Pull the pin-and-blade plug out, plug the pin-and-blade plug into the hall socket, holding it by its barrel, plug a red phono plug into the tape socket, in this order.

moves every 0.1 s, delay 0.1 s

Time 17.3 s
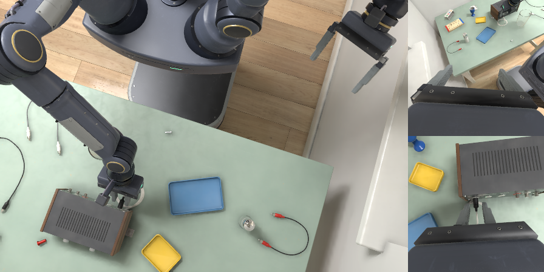C582 R442759240485588456405499532028e413653309 L575694314458568440432520571110e534611351

R498509497509500496500
R498505499505500498500
hold
R499500501501500500500
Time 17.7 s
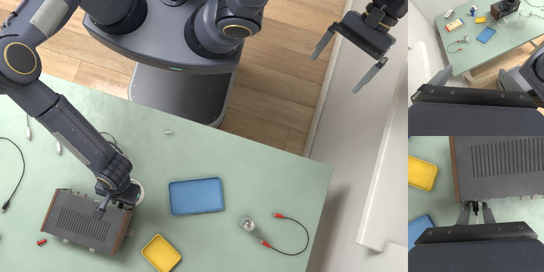C582 R441762239488593464405500532028e409658307 L575694314458568440432520571110e534611351

hold
R499499500500500500472
hold
R500499501
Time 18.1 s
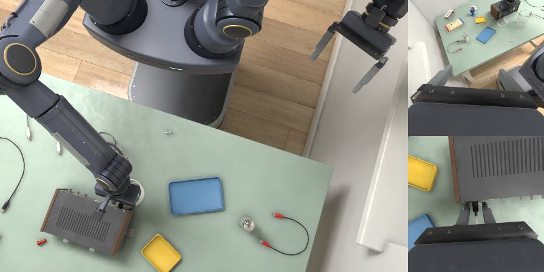C582 R441762239488593465405500532028e409659307 L575694314458568440432520571110e534611351

hold
hold
hold
hold
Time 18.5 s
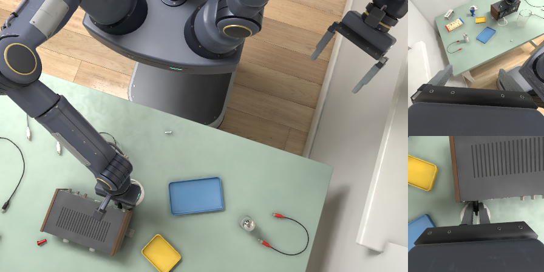C582 R441762239488593465405500531012e409659307 L575694314458568440432520571110e534611351

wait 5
R498499501
hold
hold
R499499504
R500499509
R499499514
R496499519
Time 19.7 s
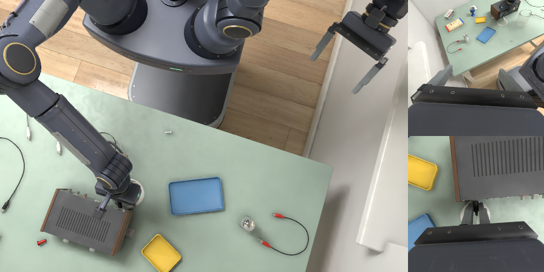C582 R442762240488592464405500531012e409658307 L575694314458568440432520571110e534611351

R484499518
R475500513
R469500511
R471499510
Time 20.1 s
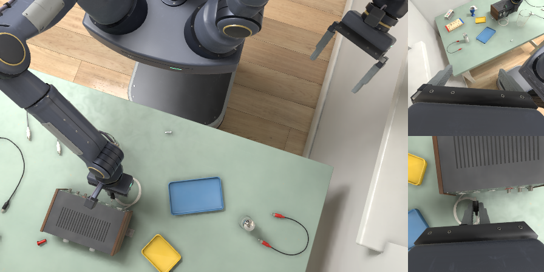C582 R434762246488593465405500532012e405654310 L575694314458568440432520571110e534611351

R479499506
R486500502
R493500500
hold
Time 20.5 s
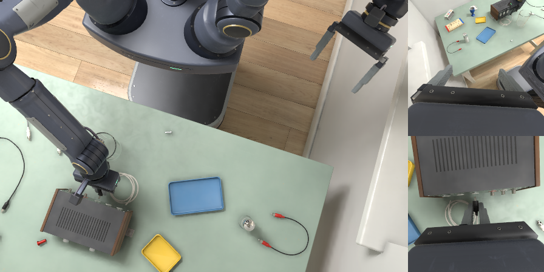C582 R426762248488593465405500532012e399652313 L575694314458568440432520571110e534611351

hold
hold
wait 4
R500499499
R500499498
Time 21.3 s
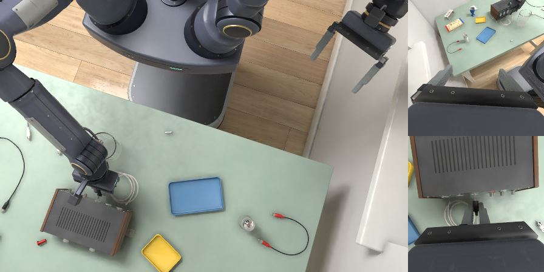C582 R426762248488593465405500532012e399652313 L575694314458568440432520571110e534611351

R499499497
R499499497
R499499497
R499499498
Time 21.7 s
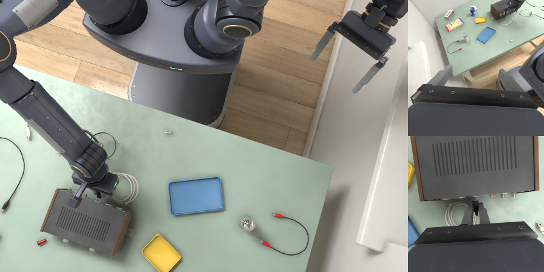C582 R426762246488593465405500532012e399653312 L575694314458568440432520571110e534611351

R499499498
hold
hold
R499499496
R498499494
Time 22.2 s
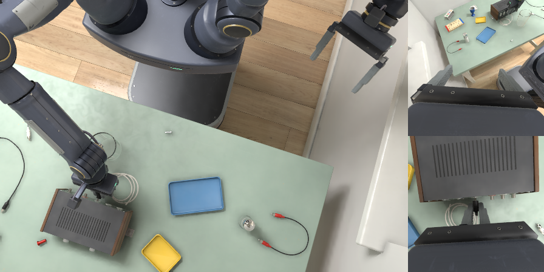C582 R426762246488593465405500532012e399654312 L575694314458568440432520571110e534611351

R497499492
R496499491
R497500491
hold
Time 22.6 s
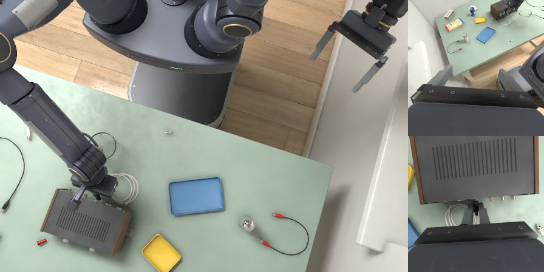C582 R425762244488593466405500532012e398655312 L575694315458568440432520571110e534611351

R499499497
R499499499
R500499501
R500499503
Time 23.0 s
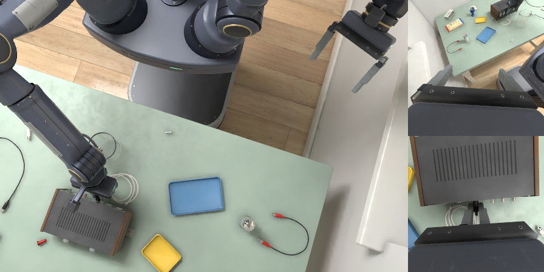C582 R425762244488593465405500532012e399655312 L575694314458568440432520571110e534611351

hold
R501499503
hold
hold
R501499503500500499516
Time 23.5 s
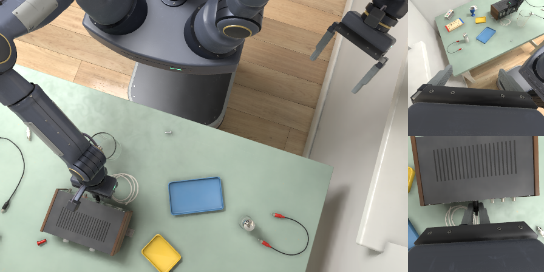C582 R425762244488593464405500532012e399654312 L575694314458568440432520571110e534611351

hold
hold
hold
hold
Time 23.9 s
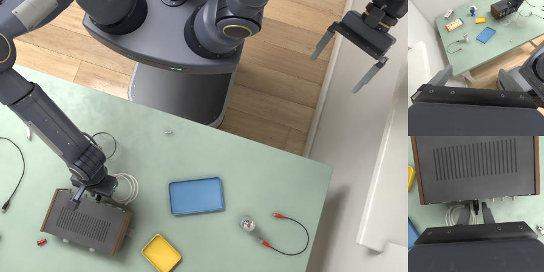C582 R426762245488593464405500532028e399654312 L575694314458568440432520571110e534611351

hold
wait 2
R500495502 L498503499
R500489503 L496508495500501500494
R501478506 L493516489500502499500
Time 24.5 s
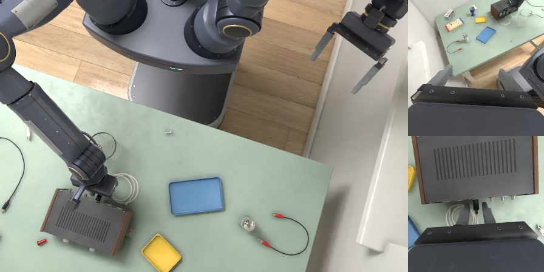C582 R426760245489593465405500532028e399654312 L575695314458568440432520571110e535611351

R499470509499499501503 L491524484501502499486
R490466515497498501500 L489532478501503498500
R479471520494496501509 L487537474501503498492
R465479524491495501500 L485539469501504498500
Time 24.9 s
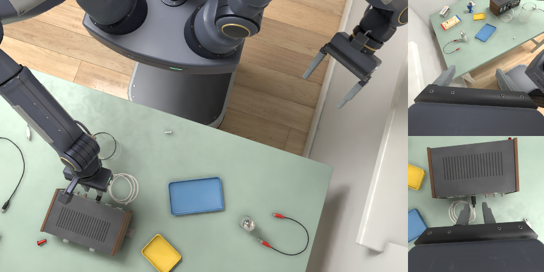C582 R423749249488591461405500530028e397646319 L571706306456569443436520574089e539612351

R457488525489493502515 L486537467502504497492
R453491527488492502500 L488534464503506496500
R452492529488492502506 L490532460503509495491
R454493529489493502500 L492526457503511494500
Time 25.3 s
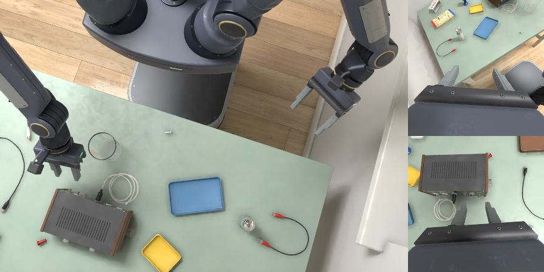C582 R403743261491583444402502519049e386634338 L565723289454573450444520580071e555617347

R455493527489492502505 L494522454504512493492
R455491526488492502500 L496517452504512493500
R457491525488493502504e458513553 L497514453504512493494
R460493523489493502500e464515551 L498512455505513492500
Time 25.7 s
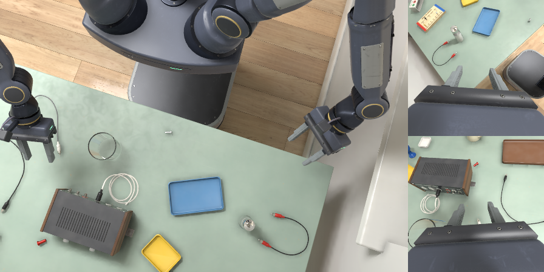C582 R385740272495572431400501508058e368637358 L563731269453580463462519590057e567625337

R466494519491494501500 L498512459505514492495
R475496514493496501500 L498511462505514492500
R482497510495497501500 L498511463505515492496e506523464
R492498505 L498510466506516491500e502523464
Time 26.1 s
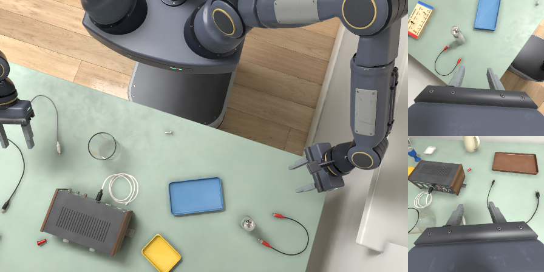C582 R375738278499565424400500502058e360642372 L562736254456587477481516597048e570632326

L499510468506516491497
R500499501 L499511471505516491500
L498513475505515492495
L498517476505514493500
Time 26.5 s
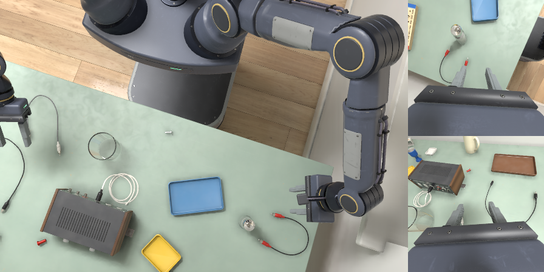C582 R374738279500565424400500501058e358643376 L561741240465594496508507599040e569644307

L498524474504512494497
L498529479503509495500
L498530485502506496500
L498523492501504498500
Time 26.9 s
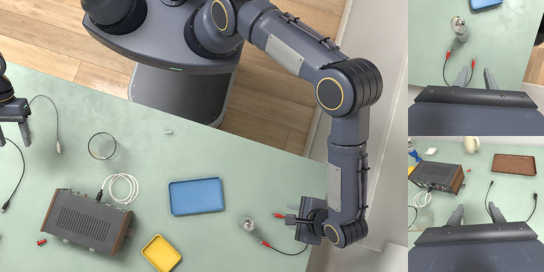C582 R374738279500565424400500501058e358643376 L560753230472596506522500597037e566657294

L499515496500502499500
L500507499
L500503501
hold
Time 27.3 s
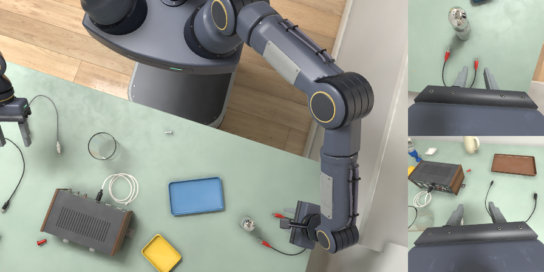C582 R374738279500565424400500501058e358643376 L560757229473596507524500597037e565660292

hold
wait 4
L500498501
hold
hold
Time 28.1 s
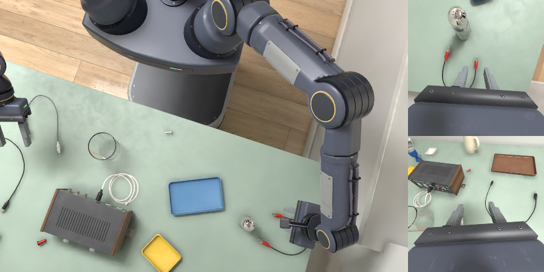C582 R374738279500565424400500501058e358644376 L560757229473596507524500597037e565660292

hold
L499503501500501500497
L499507502500500500494
L498513502
L497518502500500500490
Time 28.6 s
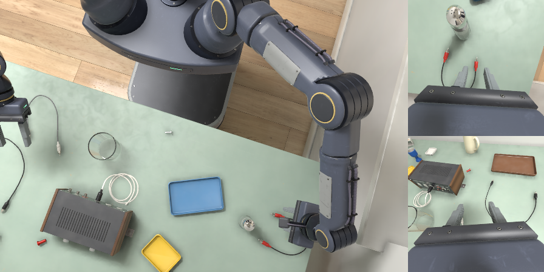C582 R374738279500565424400500501058e358644376 L559760229473596507524500597036e565661291

L496520502500500500500
L496520502
L497515502
L498510502
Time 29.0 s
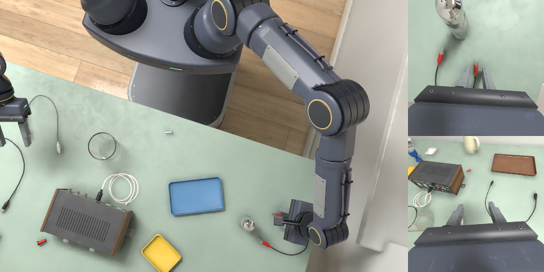C582 R374738279500565424400500501058e358644376 L558768230473596507524500597027e565666289

hold
L500501501
hold
L500499501500500500473
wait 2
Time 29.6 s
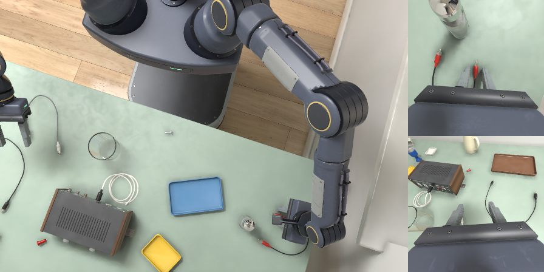C582 R374738279500565424400500501058e358644376 L558770230473596507524500597027e565666289

hold
hold
hold
L500498500
L501494500
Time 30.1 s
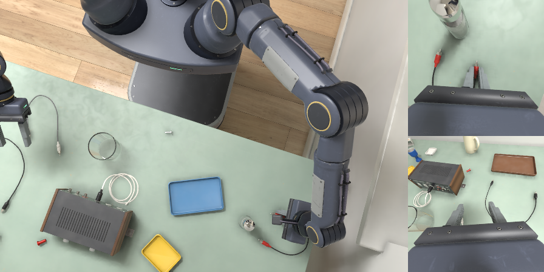C582 R374738279500565424400500501058e358644376 L558769230473596507524500597010e565666289

L502489501
L503483501
L503482500
L502486500
